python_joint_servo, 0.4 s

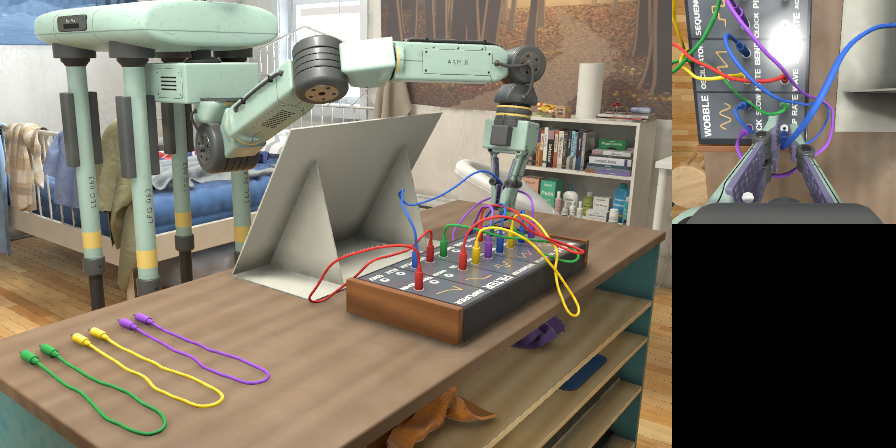R joints 15 118 -103 72 115 -96 142, 788 173 110, 0 -18 -98, -100 0 0, 11. Torso joints 605. Base. Camera 1338 -927 368, -64 73 -24, 76 65 0
arm.servo_j([0.267, 2.064, -1.794, 1.251, 1.999, -1.676, 2.487])
arm.gripper.move(0.011)
torso.move(0.605)
base.move(0.000, 0.000, 0.000)

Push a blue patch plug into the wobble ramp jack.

arm.servo_j([0.274, 2.042, -1.756, 1.253, 1.969, -1.700, 2.506])
arm.gripper.move(0.006)
torso.move(0.599)
